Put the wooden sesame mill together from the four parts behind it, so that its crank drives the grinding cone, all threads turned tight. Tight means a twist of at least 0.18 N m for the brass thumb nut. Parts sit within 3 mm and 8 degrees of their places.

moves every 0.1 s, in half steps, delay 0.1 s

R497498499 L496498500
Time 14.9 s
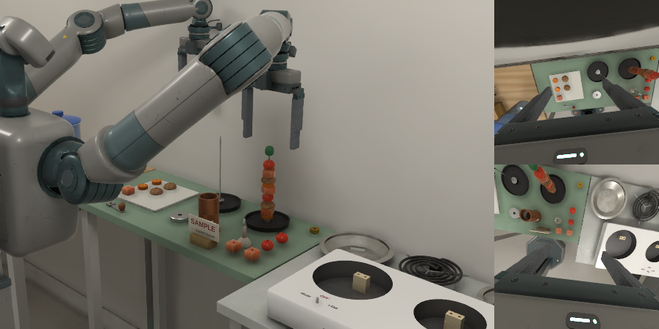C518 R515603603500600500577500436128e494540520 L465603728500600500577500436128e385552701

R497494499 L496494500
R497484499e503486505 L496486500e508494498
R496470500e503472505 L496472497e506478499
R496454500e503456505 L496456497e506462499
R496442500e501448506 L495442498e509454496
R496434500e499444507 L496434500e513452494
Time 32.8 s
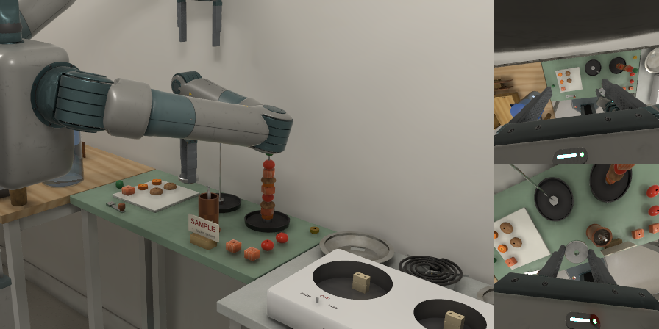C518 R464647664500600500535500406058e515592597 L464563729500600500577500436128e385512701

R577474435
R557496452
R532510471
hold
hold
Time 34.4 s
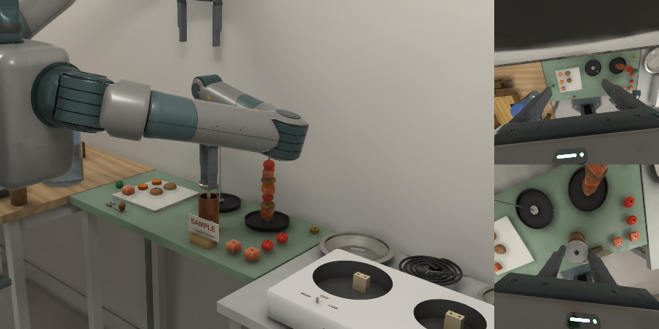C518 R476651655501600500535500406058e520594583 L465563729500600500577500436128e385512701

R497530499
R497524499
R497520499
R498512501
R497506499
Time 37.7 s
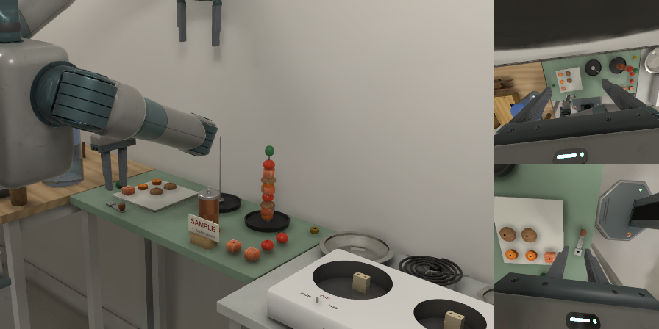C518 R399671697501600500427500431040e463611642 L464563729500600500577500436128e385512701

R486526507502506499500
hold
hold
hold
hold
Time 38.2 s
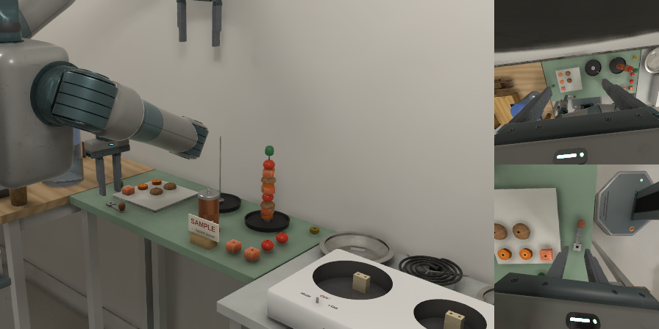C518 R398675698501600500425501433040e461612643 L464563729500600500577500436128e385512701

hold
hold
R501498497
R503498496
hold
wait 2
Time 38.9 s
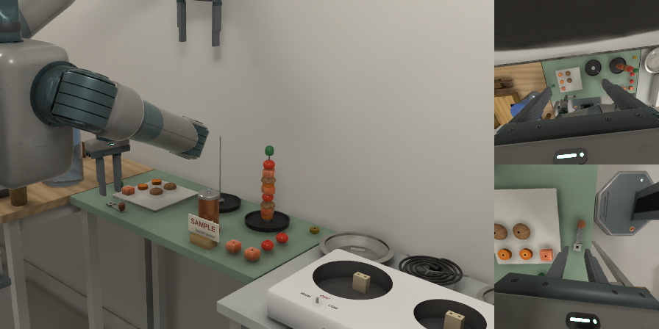C518 R398675698501600500425501433040e461612643 L464563729500600500577500436128e385512701

R500508496501500502500
R499518494
R499532494
R500538496
R500538496e493526490
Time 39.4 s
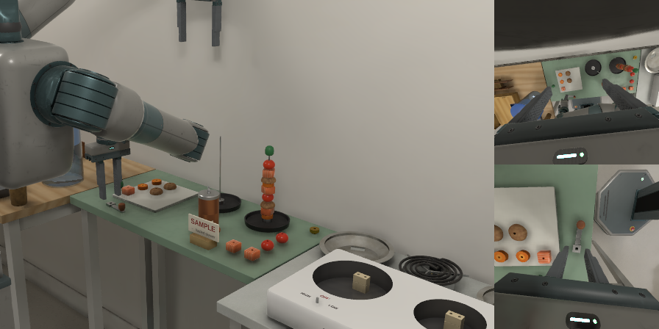C518 R398679697500600500425500433040e461615641 L464563729500600500577500436128e385512701

R500532496
R498522496
R499512498
hold
hold
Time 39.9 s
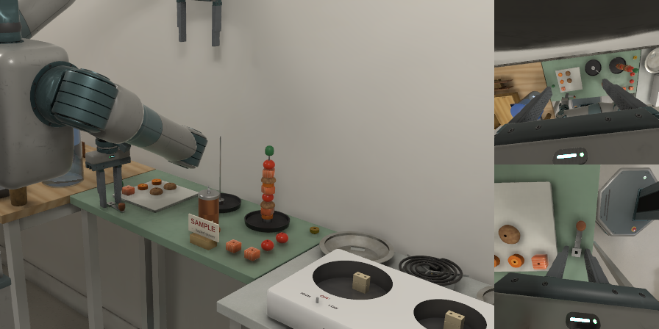C518 R398684697500600500425500433040e460618640 L464563729500600500577500436128e385512701

hold
R501498497500500500460
hold
hold
hold
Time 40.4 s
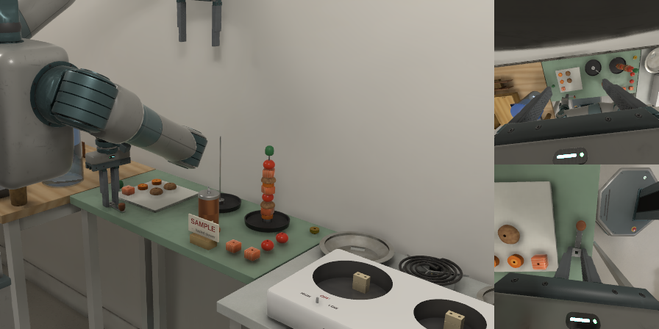C518 R398684697500600500425500433021e460618640 L464563729500600500577500436128e385512701

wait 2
R503480496 L481506489502502499460
R510460493500504500500 L462512483504504498460
R532442480500518500500 L436522474504506496460
R555436466498536501500 L416528466505508493460e385466543
R580438454498554501500e584478463 L400534460507510492466e369466542
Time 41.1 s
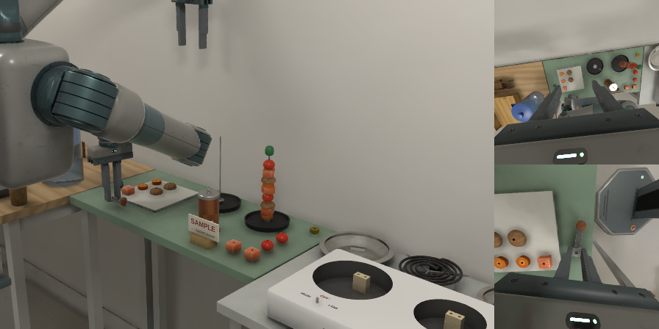C518 R402677695500600501420500440021e466616639 L456567726502600503575500434050e371507706

R598442445498570501500e598472454 L391540456509512491500e362472537
R610446439500582500500e610454448 L387544451509514491500e361480535
R615448434500592500500e609456437 L384544450508516489500e363490530
R615450434497598499500e608446433 L384544450510516488500e367496524
R612452433497600499500e598454427 L382544451510516488500e369504520
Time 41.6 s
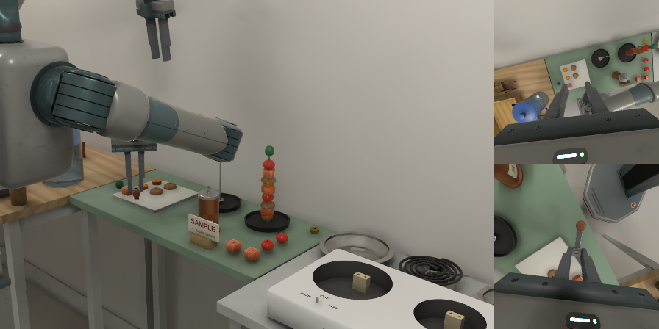C518 R424665683499600501400500496021e488608627 L432576717511599510568500427044e340501713

R611452436497602499500e589462423 L384544450510518488500e372512517
R611454436498602501500e589452418 L387546447510518488500e376520515
R612454438498602501500e584452414 L400550438511520486500e391522509
R614452437500602500500 L417558423511518486500e416520506
R613452435500598500500 L457562408511520486500e468510503
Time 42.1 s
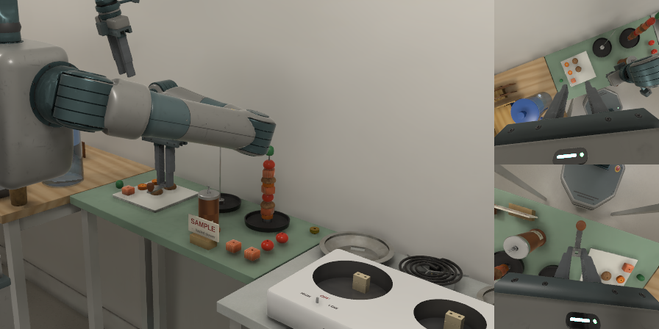C518 R448655670500600501425499566021e507598608 L409587706523596516558500418044e313504715

R614454432497594499500 L502562396508520485500e527496500
R615458434497584499500 L547556396508520485500
R614462437498576501500 L577550399508520485500
R592478448500558500500 L591546404507520483500
R562496463500536500500 L595542404507520483500e646496488
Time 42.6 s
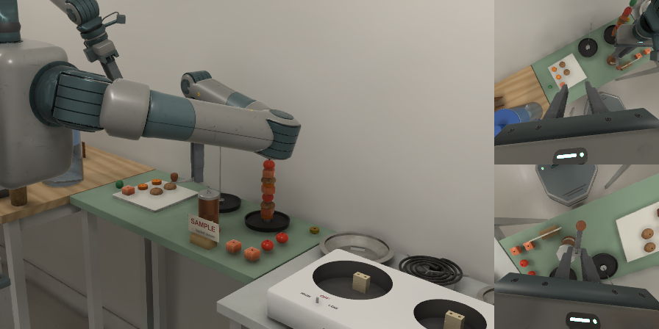C518 R472647657499600500476499597021e518594587 L418599685536591519545501411044e329501714

R530508479499518498500 L596540406506520481500e649506484
L594542406506520481500e653516480
L593544409506518481500
L594548411506518481500
L590558415504518480500
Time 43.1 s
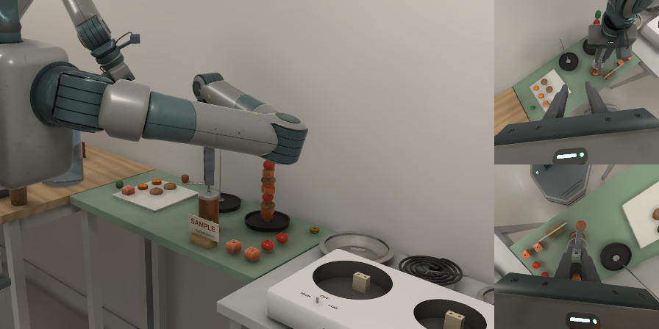C518 R476648654500600500484500599021e519594583 L438608665550585518533501406044e361504709

L583572421505518482500e640588489
L568590435505516482500e628608497
L553604449505514482500e614628504
L534616465503514483500e588644516
L520618481502512486500e563650524
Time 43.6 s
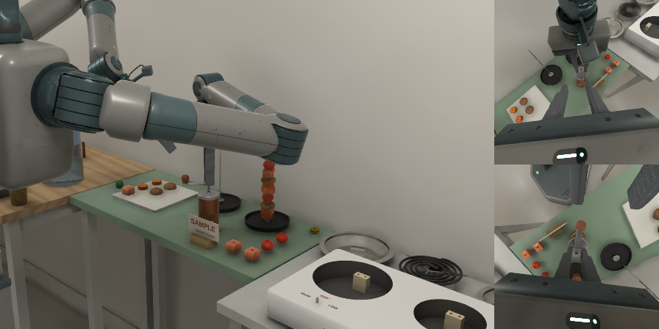C518 R476648654500600500484500599021e519594583 L453628652562578513521500402044e388527708

L507604492501510488500e537630526
L501578497501506493500
L497546499502504495500
L497520499
L497506499
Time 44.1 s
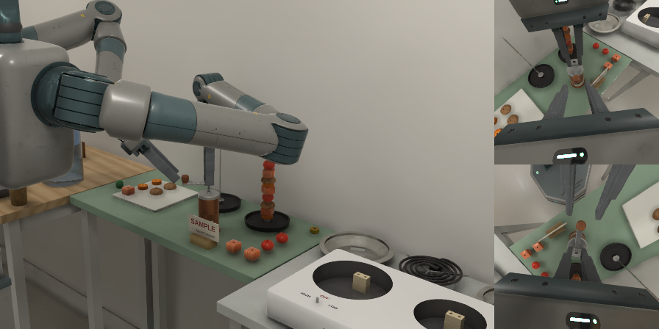C518 R476648654500600500484500599021e519594583 L454644651566574511516500401044e394546711

L497500499
hold
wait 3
R496498502 L496496500
R495498503
hold
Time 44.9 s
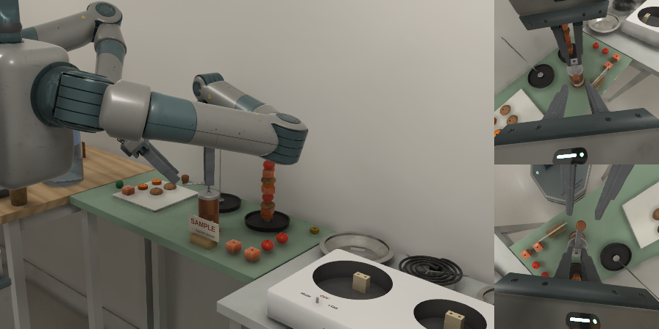C518 R476648654500600500484500599021e519594583 L454644651566574511516500401044e394546711

L496498500
hold
hold
R496500500 L500504500
R496506502500502500500 L507510501
R496512502 L517520503
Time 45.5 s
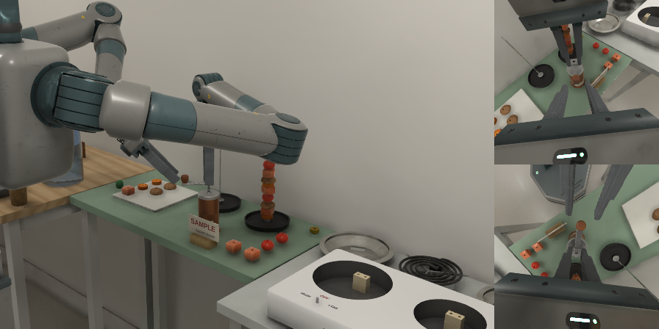C518 R476649655500600500484500599021e519595583 L454645651566574511516500401044e394547711

R498518501 L525530505
R497520499 L528534506
R497520499 L525534505e510526497
R497520499 L520524504500500500500
R497516499 L513516503
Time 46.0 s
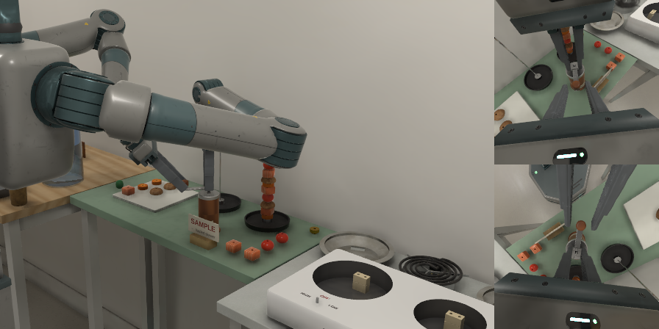C518 R476653655500600500485500599021e519597583 L460651652566574511516500401044e396552711

R497512499
L500502500
hold
hold
L497498499500500500460
L497498499500500500460
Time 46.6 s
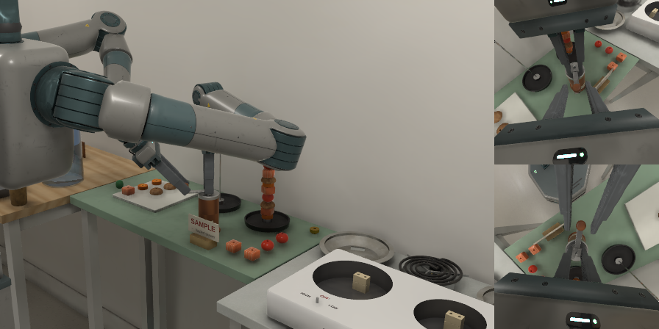C518 R476655655500600500485500599021e519598582 L461652652566574511516500401043e397553711

L497498499500500500460
L497498499500500500480
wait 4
R496500500500500500515
hold
hold
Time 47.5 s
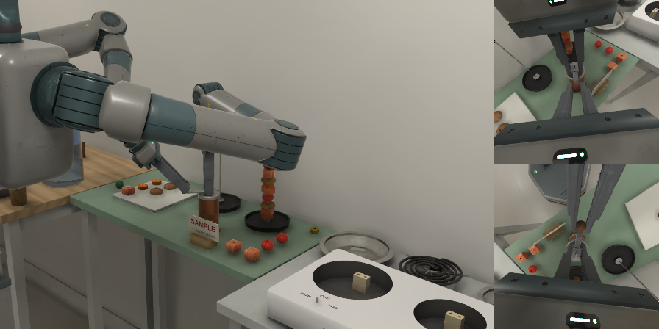C518 R476655655500600500484500599036e518598582 L461652652566574511517500401020e397553710

R498498501
hold
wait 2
R497478499
R503458496500496500500
R535452489502470499500
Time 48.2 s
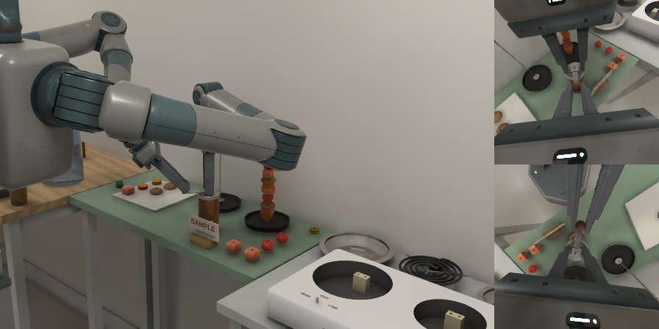C518 R476652655500600500484500599036e519597583 L461652652566574511516500401020e397553710

R570464479500438500510e523454453
R593486472500412500500e528442435
R599502469500400500500e524448432
R594514474500392500500e517466440
R589518476499388498500
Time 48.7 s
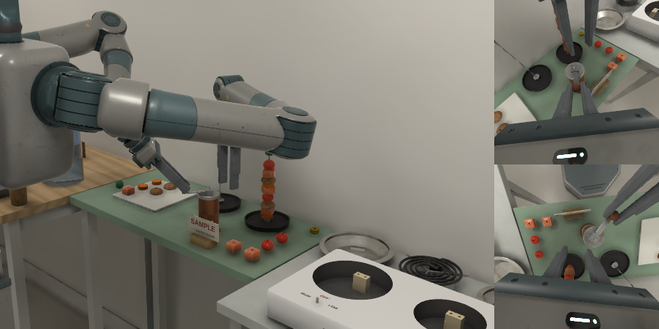C518 R494650650500600500432500573046e524587570 L461652652566574511516500401020e397553710

R583518483499386498500
R581518487501384497500
R578516490502386499500
R577516493502388499500
R577516498500388500500
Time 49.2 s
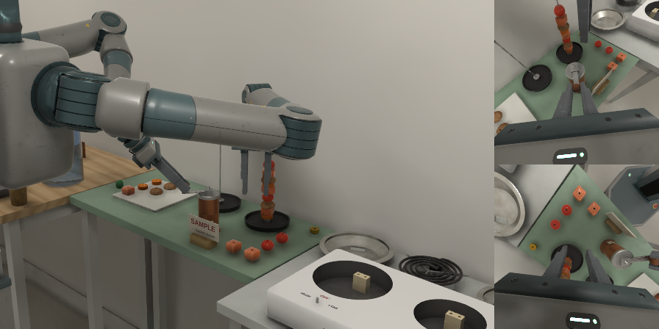C518 R512654647500600500400500498046e525585563 L461652652566574511516500401020e397553711

R577518502499386498500
R577518507499386498500
R577518511501386497500
R579516515502386499500
R581518516502384499500
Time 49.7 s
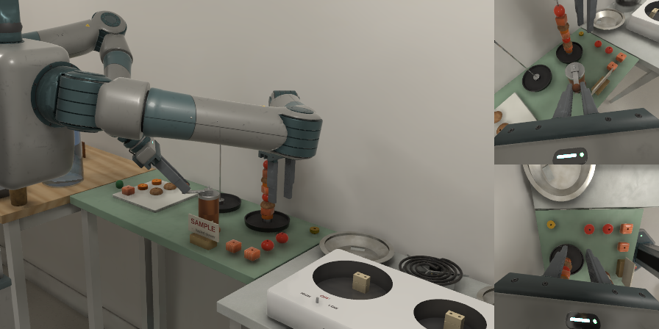C518 R529658648500600500434500425046e525585563 L461652652566574511516500401020e397553711

R583522519500386500500
R584528521501388497500
R580542521501392497500
R574558519501394497500
R555564513501416497500
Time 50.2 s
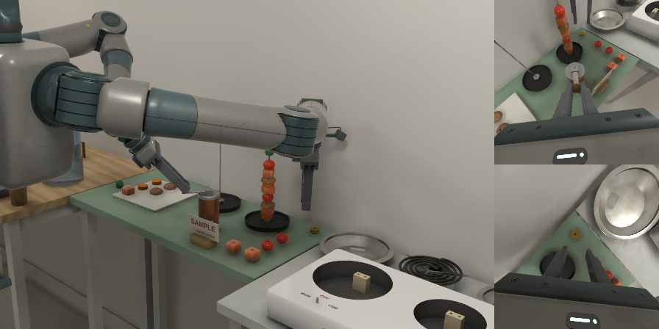C518 R547666653499600500510500400046e524587571 L461652652566574511517500401020e397553711

R531556509501444497500
R510538502501472497500
hold
R497504499
hold
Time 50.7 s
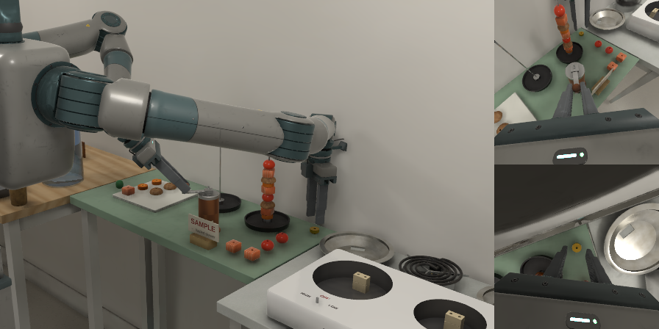C518 R551674654500600500535500406046e522591574 L461652652566574511516500401020e397553711

hold
hold
R497506499
R497514499
R497528499499500498500
R497534499
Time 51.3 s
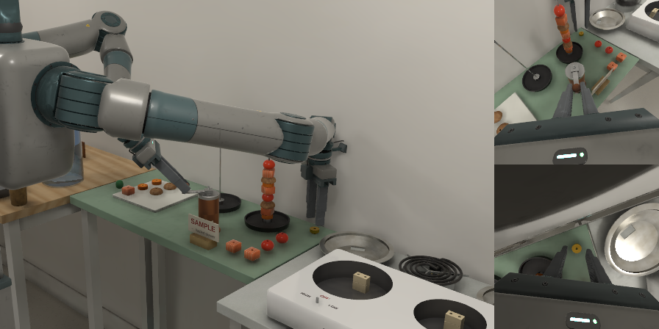C518 R551677654500600500535500406046e522592575 L461652652566574511516500401020e397553711

R497536499
R497528499
R497518499
R497510499
hold
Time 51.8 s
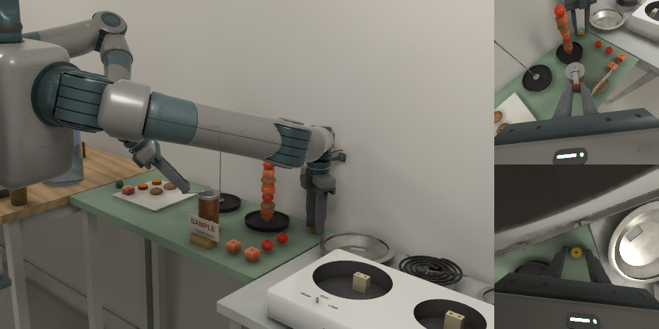C518 R551683654501600500535500406046e521595576 L461652652566574511516500401020e397553711

hold
R496498500
R496498500500500500460
R496498500498500501460
R497496499500500500460
hold
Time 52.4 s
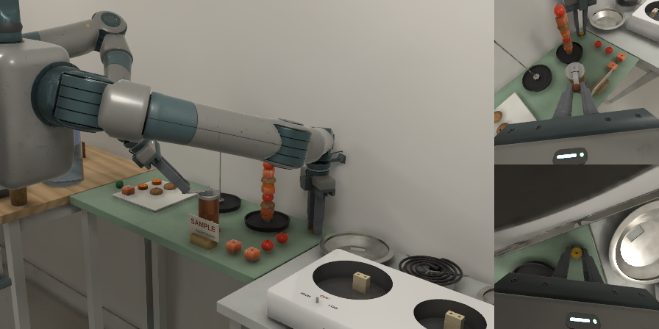C518 R551684654500600500535500406026e521595576 L461652652566574511517500401020e397553711

hold
hold
hold
hold
R497476499
R496452500500496500500
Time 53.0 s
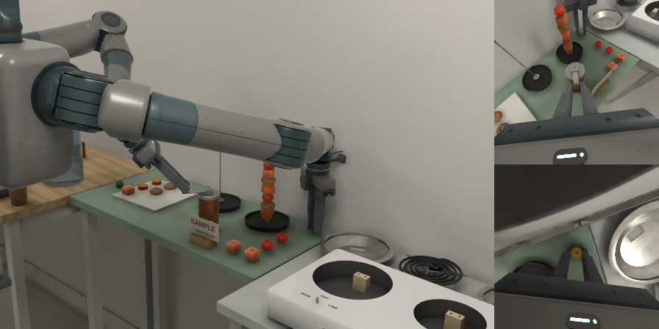C518 R551683654500600500535500406026e521595576 L461652652566574511516500401020e397553711

R494412501500482500500
R487386497498466501500
R472368494498450501500
R452372488498442501500
R423392480498434501500
